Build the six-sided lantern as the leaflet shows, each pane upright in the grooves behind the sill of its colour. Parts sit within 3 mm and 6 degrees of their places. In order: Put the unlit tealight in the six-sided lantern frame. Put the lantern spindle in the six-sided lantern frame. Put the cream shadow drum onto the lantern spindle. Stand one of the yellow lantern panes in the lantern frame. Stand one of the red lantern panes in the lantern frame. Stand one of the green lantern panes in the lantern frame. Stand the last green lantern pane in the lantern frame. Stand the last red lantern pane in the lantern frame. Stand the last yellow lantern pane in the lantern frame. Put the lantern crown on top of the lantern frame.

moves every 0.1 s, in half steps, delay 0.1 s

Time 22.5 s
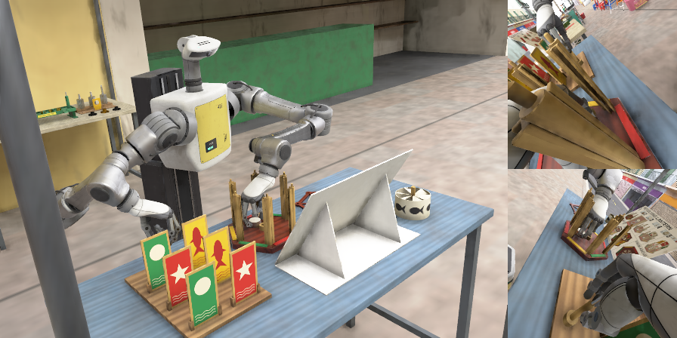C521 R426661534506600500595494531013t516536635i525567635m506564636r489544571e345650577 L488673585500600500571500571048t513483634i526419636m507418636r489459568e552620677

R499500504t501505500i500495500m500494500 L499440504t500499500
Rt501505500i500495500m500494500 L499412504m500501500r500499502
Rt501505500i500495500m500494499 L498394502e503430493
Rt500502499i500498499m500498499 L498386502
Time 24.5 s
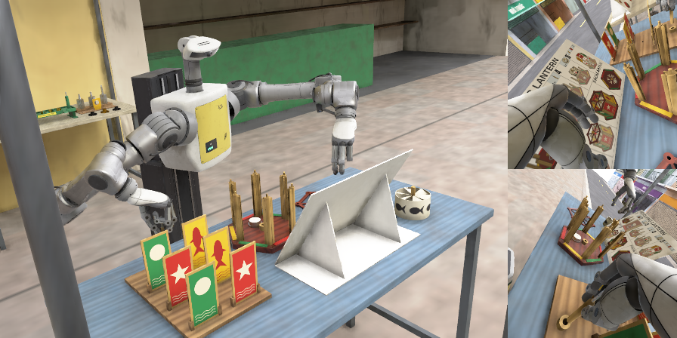C521 R426652534506600500595494531002t517541634i526562636m506557635r489545564e345646574 L564636592499600500516500599050t513482634i526416636m507416636r489457572e566597704

L610510514500474498500
L610512514500472498500
L610512514500472498500
L608512512500474498500
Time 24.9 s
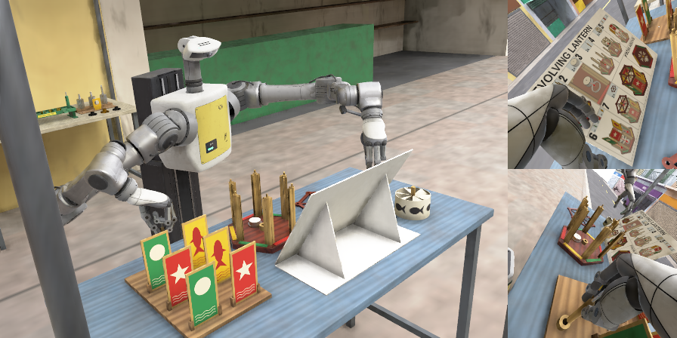C521 R426652534506600499595494531002t517541634i526562636m506557635r489545564e345646574 L588639595499600500496500600050t513482634i526416636m507416636r489457572e566599704

L608516512499474496500e493502475
L606524512499474496500e491504465
L600532511499476496500e486514460
L575546508500482498500e484524460
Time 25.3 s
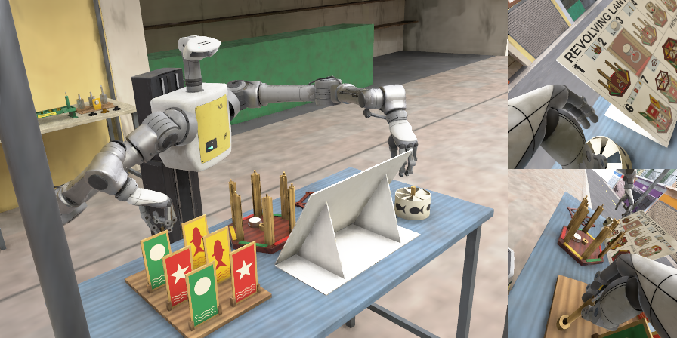C521 R426652534506600499595494531002t517541634i526562636m506557635r489545564e345646574 L611644597499600501477499597050t513482634i526416636m507416636r489457572e564601698

L546550505500488498500
L521532504
L504510501499498496500
hold
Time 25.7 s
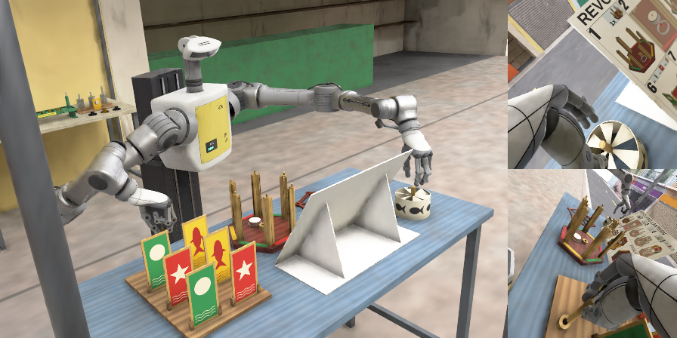C521 R426652534506600500595494531002t517541634i526562636m506557635r489545564e345646574 L618651597500600501472499596050t513482634i526416636m507416636r489457572e563604694

hold
Ri498495498r499499501 L498498502
Ri499496499
hold
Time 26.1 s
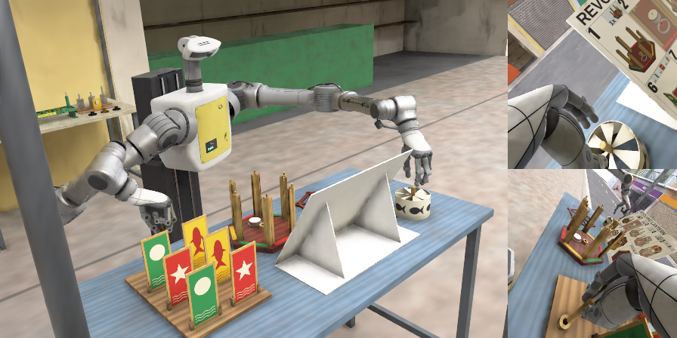C521 R426652534506600500595494531002t517541634i526563636m506556635r488544564e345646574 L618651597500600500472500596050t513482634i526416636m507416636r489457572e563604694

Rr500499500
hold
hold
Rr500499501
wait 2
Re490482502
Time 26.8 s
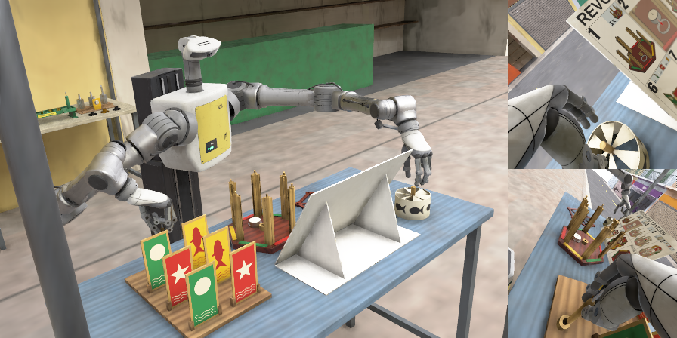C521 R426652534506600500595494531002t517541634i526563636m506557636r488542565e345646574 L618651597501600500472500596050t513482634i526416636m507416636r489457572e563604694

Re472450505
Re461424508
Re461414508
Re467410506
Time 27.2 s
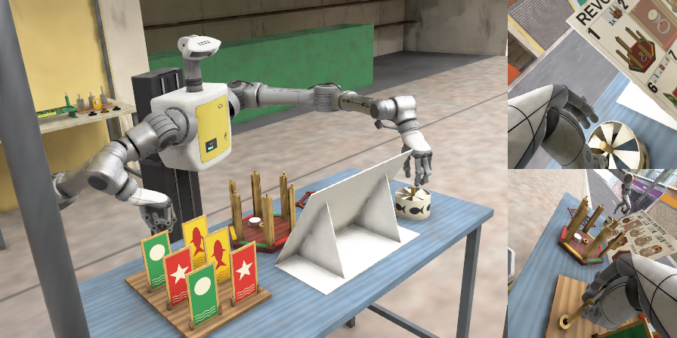C521 R426652534506600500595495531002t517541634i526563636m506557636r488542565e337632576 L618651597500600500472500596050t513482634i526416636m507416636r489457572e563604694

R498498502500500498500e473414507
Re481414506
Re485414505
Re492416502
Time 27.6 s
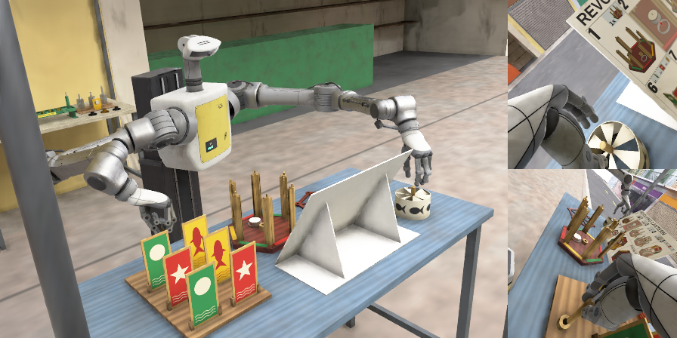C521 R426652534506600500595494531002t517541634i526563636m506557636r488542565e332613578 L618651597500600500472500596050t513482634i526416636m507416636r489457572e563604694

R501498504e500430498
Re502460498
hold
hold
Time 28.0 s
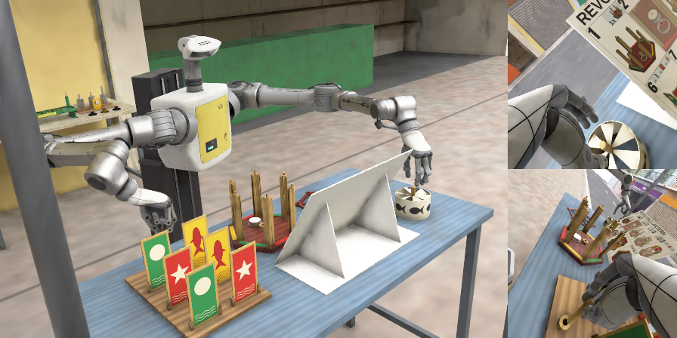C521 R426652535506600500595494531002t517541634i526563636m506557636r488542565e332604578 L618651597500600500472500596050t513482634i526416636m507416636r489457572e563604694

hold
hold
R513490528500496500500e501524496
R529480556500490500500e503548493
R545472575500486500500e517564481
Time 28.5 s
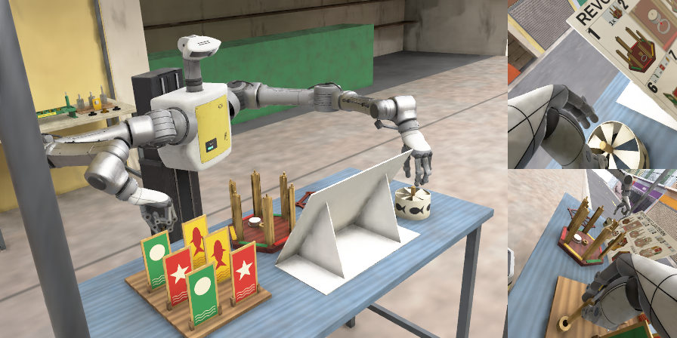C521 R428651538506600500594494533002t517541634i526563636m506557636r488542565e332609578 L618651597500600500472500596050t513482634i526416636m507416636r489457572e563604694

R554470581500486500500e527568470
R562468582500484500500e535546459
R568468579502482500500
R575466571502482500500
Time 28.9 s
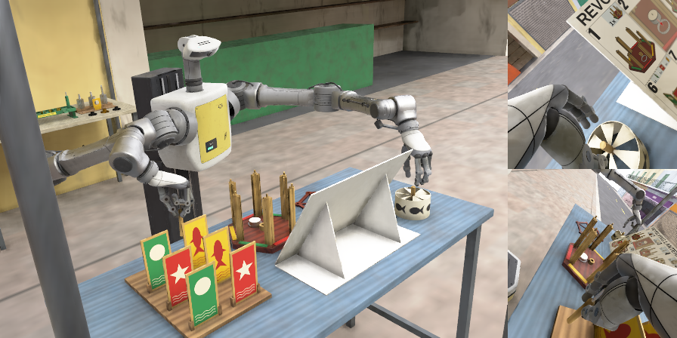C521 R440645555506600500590495544002t517541634i526563636m506557636r488542565e339617570 L618651597501600500472500596050t513482634i526416636m507416636r489457572e563604694

R580464566502484498500
R583466560502484498500
R588466554502482498500e579422432
R592466546502482498500e588402438
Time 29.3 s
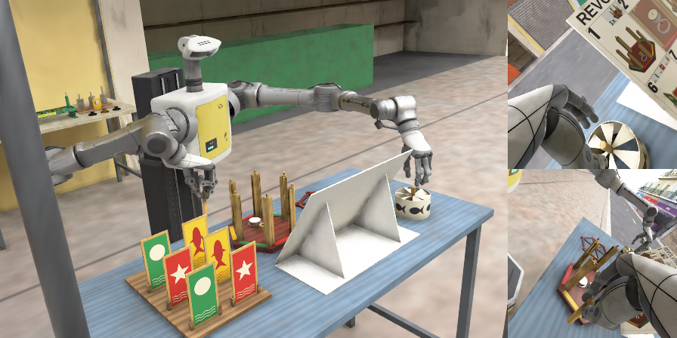C521 R458638568506600501583495555002t517541634i526563636m506557636r488542565e353604555 L618651597501600500472500596050t513482634i526416636m507416636r489457572e563604694

R595470539500482498500
R600478532502482498500
R602486523502484498500
R598510514502486498500
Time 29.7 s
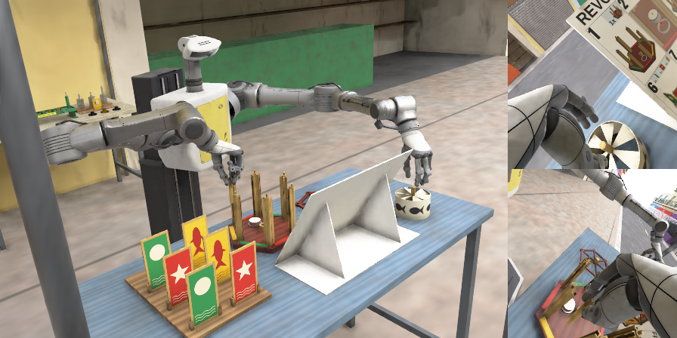C521 R479633575505600502575495566002t517541634i526563636m506557636r488542565e375580547 L618651597501600500472500596050t513482634i526416636m507416636r489457572e563604695

R589534509499488496500
R562550504499492496500
R531552502499496496500e561476499
R508534500
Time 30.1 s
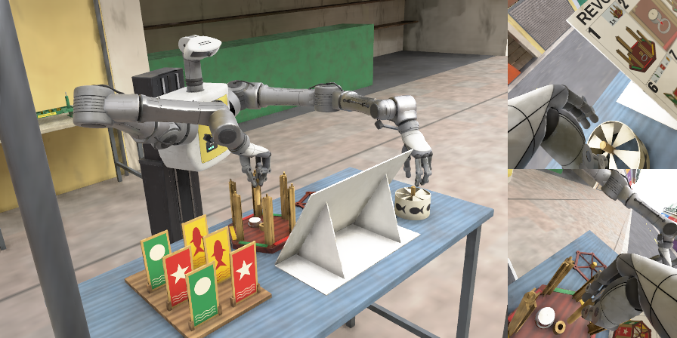C521 R495641577505600503570495572002t517541634i526563636m506557636r488542565e395564547 L618652597500600500472500596050t513482634i526416636m507416636r489457572e563604695

R500512500
hold
hold
hold
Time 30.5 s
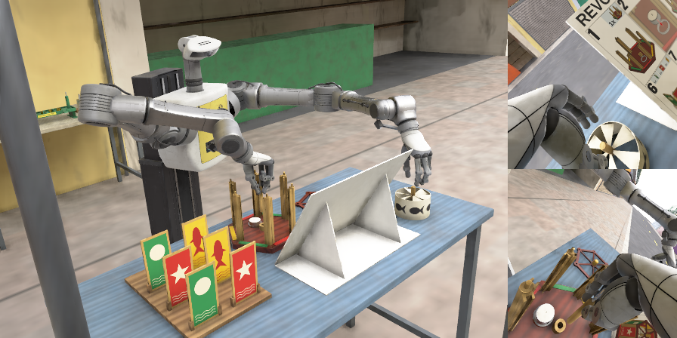C521 R495644576506600502569494572002t517541634i526563636m506557636r488542565e395565547 L618651597501600500472500596050t513482634i526416636m507416636r489457572e563604695

hold
R496518499506500499500
R493538495512500498500
R495544497510500498500
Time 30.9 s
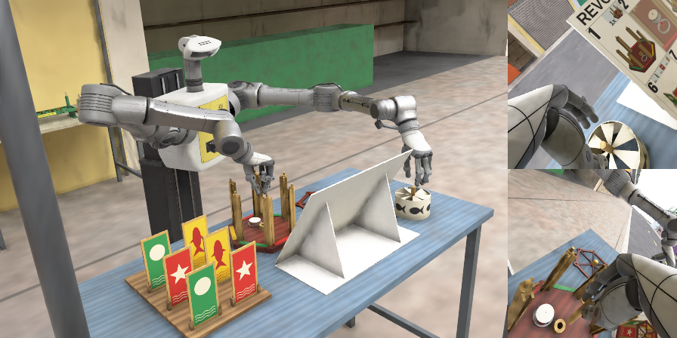C521 R495647576507600505569491571002t517541634i526563636m506557636r488542565e396566546 L618651597501600500472500596050t513482634i526416636m507416636r489457572e563604695

R498538500
R501526504
R501514506
R501508504
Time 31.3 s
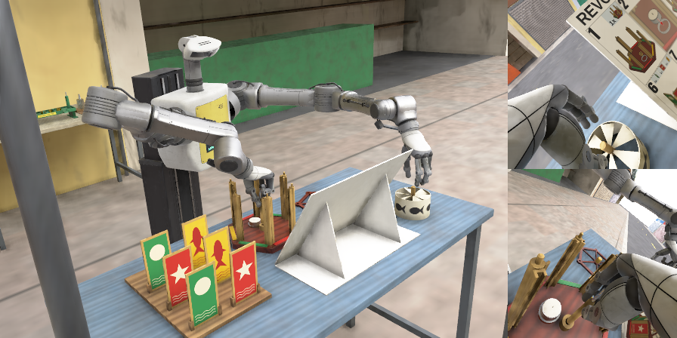C521 R495655576507599509569489571002t517541634i526563636m506557636r488542565e400566545 L618651597500600500472500596050t513482634i526416636m507416636r489457572e563604695

R503506504
R503504504
R498504502
hold
